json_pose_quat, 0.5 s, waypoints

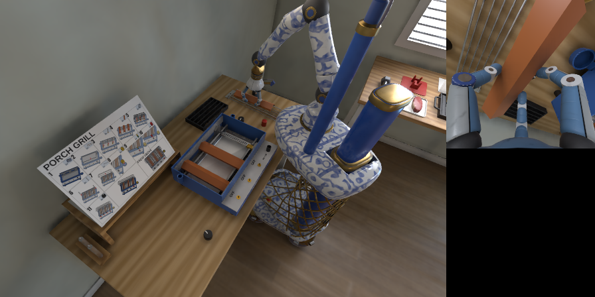R 395 144 136, 0 0 -100, -50 86 0, 61, tips 0 -44 147, 30 21 146, -29 21 146. Base. Camera -463 829 1020, 55 -32 -77, -48 -88 3
{"arm": {"position": [0.395, 0.144, 0.136], "rotation": [0.000, 0.260, -0.966, 0.001], "gripper": 0.061, "thumb": [0.000, -0.044, 0.147], "index": [0.030, 0.021, 0.146], "middle": [-0.029, 0.021, 0.146]}, "base": [0.000, 0.000, 0.000]}

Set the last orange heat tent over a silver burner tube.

{"arm": {"position": [0.339, 0.248, 0.173], "rotation": [0.000, 0.255, -0.967, 0.001], "gripper": 0.047, "thumb": [0.000, -0.029, 0.144], "index": [0.027, 0.010, 0.144], "middle": [-0.026, 0.010, 0.144]}}
